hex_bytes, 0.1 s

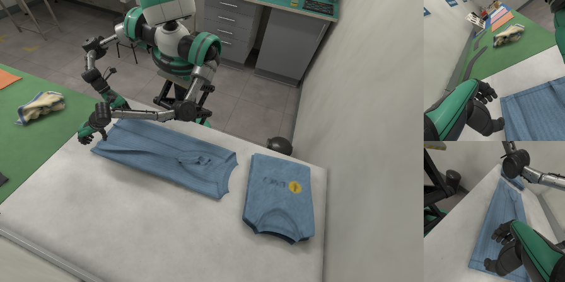R -407 789 732, 0 100 1, 87 1 -49, 45, tips 15 17 124, 21 76 125, 4 77 125, -13 78 121, -28 80 109. L -459 749 528, 0 100 1, 100 0 -9, 45, tips 15 -17 124, 21 -77 125, 4 -76 125, -13 -78 122, -28 -80 109. Base. Camera 856, 6 81 58, 100 -7 0

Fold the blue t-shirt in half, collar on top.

7FE7F481C8008027F287C8008008008008008008008008008008008008008008007EE7CD86680B7EF858875800800800800800800800800800800800800800800800800800800
